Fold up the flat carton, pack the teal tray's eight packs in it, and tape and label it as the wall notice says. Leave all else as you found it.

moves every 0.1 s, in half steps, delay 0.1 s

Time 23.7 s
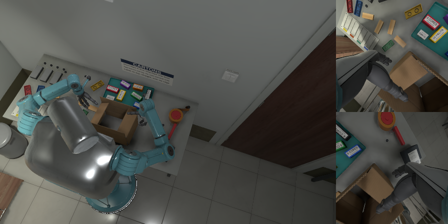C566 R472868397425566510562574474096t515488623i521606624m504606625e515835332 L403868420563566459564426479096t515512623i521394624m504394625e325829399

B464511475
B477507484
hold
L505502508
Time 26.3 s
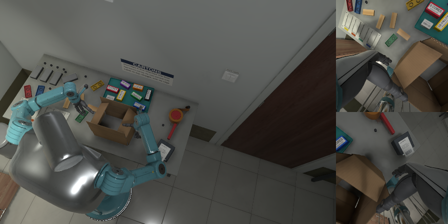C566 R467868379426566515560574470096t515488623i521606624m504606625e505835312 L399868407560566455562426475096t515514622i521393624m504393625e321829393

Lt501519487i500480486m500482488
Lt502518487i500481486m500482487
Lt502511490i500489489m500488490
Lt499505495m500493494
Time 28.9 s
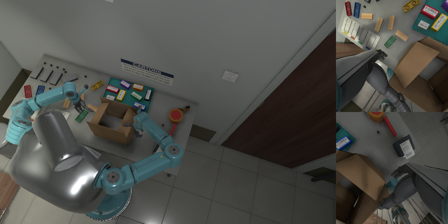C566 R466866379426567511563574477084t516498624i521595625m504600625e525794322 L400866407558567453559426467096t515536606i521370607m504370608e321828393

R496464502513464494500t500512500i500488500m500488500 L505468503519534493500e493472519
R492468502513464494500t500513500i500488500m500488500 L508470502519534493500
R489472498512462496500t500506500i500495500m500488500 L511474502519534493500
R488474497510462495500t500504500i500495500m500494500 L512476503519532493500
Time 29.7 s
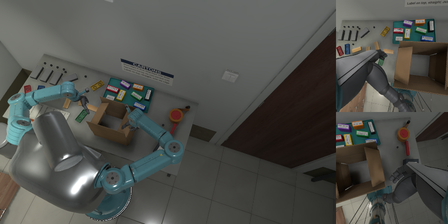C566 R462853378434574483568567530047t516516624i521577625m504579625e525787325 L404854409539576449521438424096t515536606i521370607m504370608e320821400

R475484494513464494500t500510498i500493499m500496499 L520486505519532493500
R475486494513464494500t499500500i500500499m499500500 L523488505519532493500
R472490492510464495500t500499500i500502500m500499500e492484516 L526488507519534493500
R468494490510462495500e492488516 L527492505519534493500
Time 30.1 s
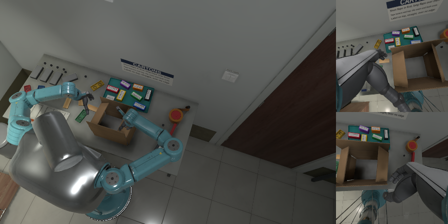C566 R456851376444578474559560553043t515518624i521575625m504578625e523785328 L408852410531581451497449414096t515536606i521370607m504370608e323820402

R466494491513464494500 L528494508519532493500
R464496490513464494500t500499500 L528494508519532493500
R464500490512464496500 L531496507519534493500e518508501
R465502488510464495500 L534498506519534493500
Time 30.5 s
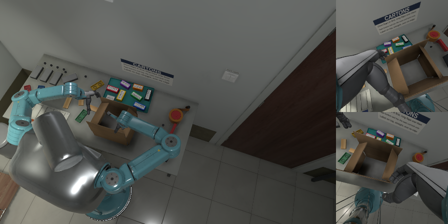C566 R450850374454583468547553571044t515517624i521577625m504577625e522784331 L413851411525586455476460411096t515536606i521370607m504370608e325819403

R465504488510464495500 L533500508519532493500
R468506490513464494500 L531500507519532493500
R470508491513464494500 L530502509519532493500
R473510491512464496500 L529504506519532493500
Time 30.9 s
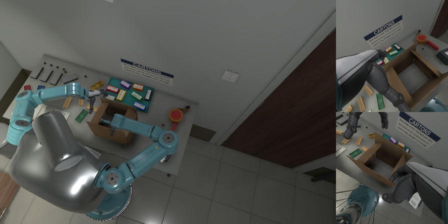C566 R444851372467588465528545585045t515517624i521577625m504577625e519784335 L420851413519591462453474416096t515536606i521370607m504370608e328821403

R475514492512464496500e488498516 L527506505519534493500
R476516493512462496500e485500517 L527506505519534493500
R478516494511462493500 L525508506519532493500
R481518493511464493500 L520510505519532493500
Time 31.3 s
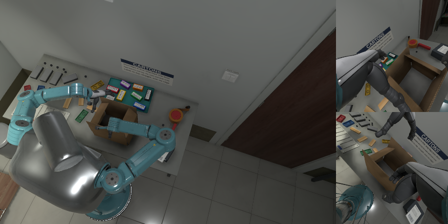C566 R439854370480592465504536593045t515517624i521577625m504577625e516785338 L426852415515594470432488428096t515536606i521370607m504370608e330821404

R484522492512464496500 L518512504519534493500
R485526493512464496500 L517514503519534493500
R487528494513464494500 L518516501520532491500
R490530497513464494500 L515518502519532493500
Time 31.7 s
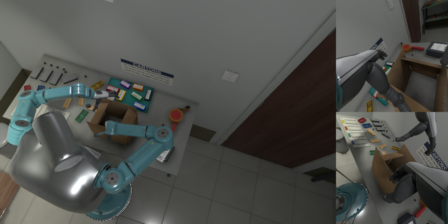C566 R436859369493595470480528594045t515517624i521577625m504577625e513787341 L430855416514597480416501446096t515536606i521370607m504370608e331821404

R493532496512464496500 L513520501519532493500
R495534497512464496500e493500508 L511520502519534493500
R497534498511464493500e493504508 L509524501519534493500
R497536498511464493500e492514505 L506524501519532493500
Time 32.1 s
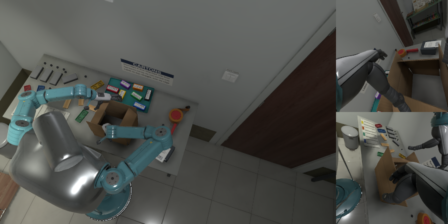C566 R435866368504598479457521588045t515517624i521577625m504577625e512789342 L433859417516598490406512469096t515536606i521370607m504370608e331821404

R498532496510468495500e497514501 L504528500519532493500
R501520498507482497500 L504528500519534493500
R500506500 L503530499519534493500
L501532498519534493500
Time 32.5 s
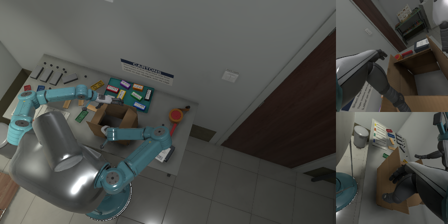C566 R435872368511598486442518580045t515517624i521577625m504577625e511791343 L434865417520598499402520495096t515536606i521370607m504370608e330821404

L499534497519534493500
L498534499519534493500
L498530499518528494500
L500518500511516497500
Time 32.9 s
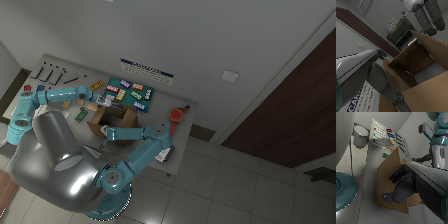C566 R435872368511598486442518580045t515517624i521577625m504577625e511791343 L434873417527596508406524524096t515536606i521370607m504370608e331822403

hold
hold
L523514493499500497500
L544530485
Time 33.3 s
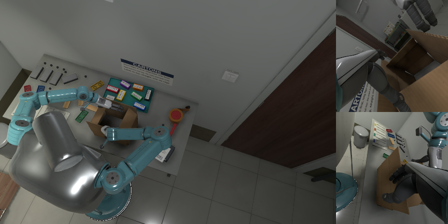C566 R435872368511598486442518580045t515517624i521577625m504577625e511791343 L436875417528596509407525526096t515536606i521370607m504370608e333823403

L548544482501500503500
L541550487503500511500
L521560492506500520500
L505564499508500526500
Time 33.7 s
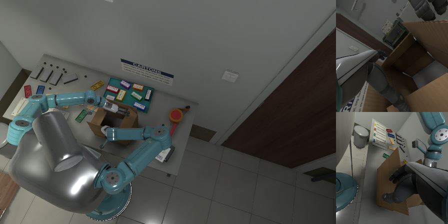C566 R435872368511598486442518580045t515517624i521577625m504577625e511791343 L443883414523597509406519527096t515537606i521370607m504370608e341827402

L492568502508500529500
L485568505508500526500e533504499
L485550505504500516500i500501501
L486530503t501499501
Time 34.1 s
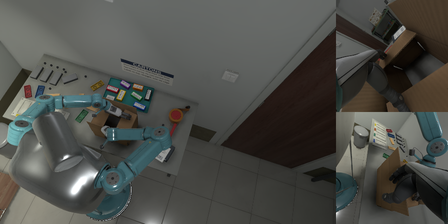C566 R435872368511598486442518580045t515517624i521577625m504577625e511791343 L443895415504599516404500528096t514537606i521369606m504367606e351828402

Lt502499501i501502502
L490518501500500504500m501503503
Li501503503m501504503
Lm501505503
Li501504503m501505503
Lm501506504
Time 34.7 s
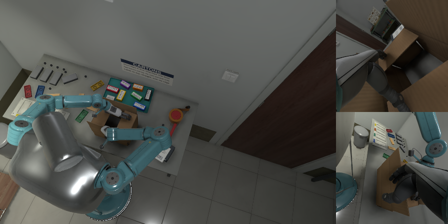C566 R435872368511598486442518580045t515517624i521577625m504577625e511791343 L443895415505599515404500528096t515537606i521369606m504368607e351828402

R501500503 Lt502499501
Li501504503
Lt503499501i501504503m502507504
Li501505503
hold
Lm501508504
R500500504
R511500521501500503500 L489522503m501508505
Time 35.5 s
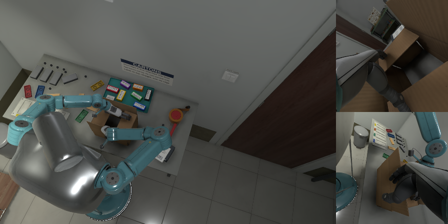C566 R435872368511598486442517580045t515517624i521577625m504577625e511791343 L443895415505599515404500528096t515537606i521370606m504368607e351828402

R524502541502502504500 L489526503i500505504m501508505
R529508553505502503500 Lm501508505
R529514557507502504500 L488520500i500504503
R526524558509502505500e502506497
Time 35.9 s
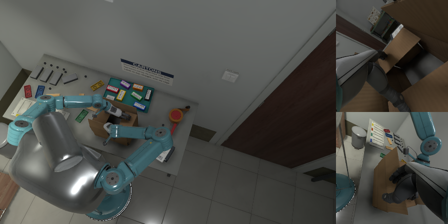C566 R438872375508599488442515580044t515517624i521577625m505576625e512790342 L443896415504599516404500528096t515536606i521372608m504371609e351828402

R526534553509502505500m498501500 Li501501501m501503501
R524546545509502505500m498502501 Lm501501501
R520556536509502505500 L494508499i501500500m501500500
R517564527509502505500m498502501 L488476493497488505500i502500500
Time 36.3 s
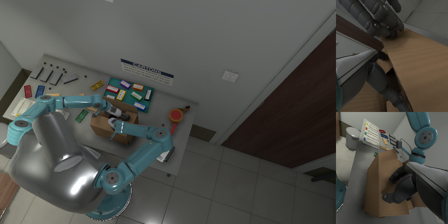C566 R442878385504600494441507581044t515517624i521577625m505575625e512793341 L442897415504599516404499528096t514536606i520372609m504374611e351828402

R512568514509502505500m498503501 L482434487494476506500m500498499
R510550503 L480406483492470505500i500498499m500498499
R505526499m499503502 L482394484492468505500t499500499i499498498m500497498
L479400492490466505500t498501499
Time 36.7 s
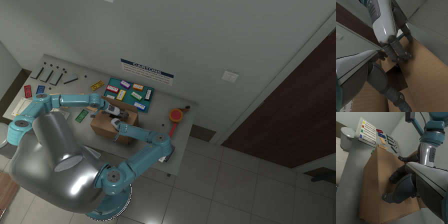C566 R444889389500600500442500581045t515517624i521577625m503577625e512803337 L439885412499599512401497514096t517536607i522372609m505373610e346826404

L479412504490466505500m500498499
L473442528490466505500
Rm500502501 L464472555491466506500
L459492571491466506500
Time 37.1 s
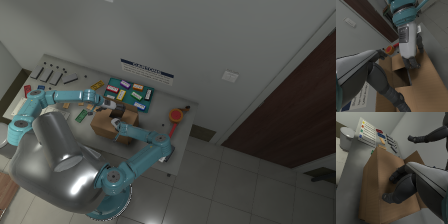C566 R444889390500600500442500581045t515517624i521577625m503577625e512803337 L434867413493600505401494490096t515536606i521371607m505370609e341821406

L461500572490468505500
Rm501502501 L467522543492476505500
Ri500501500 L478546505496488502500
Rt499500501 L482546472
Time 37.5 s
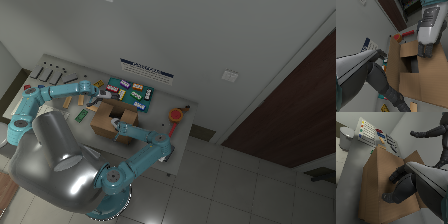C566 R444889390500600500442500581045t515516624i521576625m503577625e512803337 L425867425489599496406488468096t515537606i521371607m505370609e337819407

Rm500503501 L478530452
Rt499500501 L477530442499500506500i503505505
L479536443i503507506m500501500e482510487
L479546445i504509508
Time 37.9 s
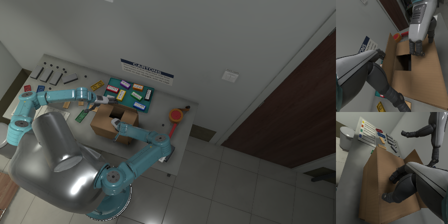C566 R444889389500600500442500581045t516517625i521577625m504577625e512803338 L421872417493600498406492465096t515537606i519364601m504368607e329823402

L481558451i504511509
Rm501502501 L483566462i503512509m501503501
Rt499498500 L488568474i500511508m500501501
L492566483i498509506
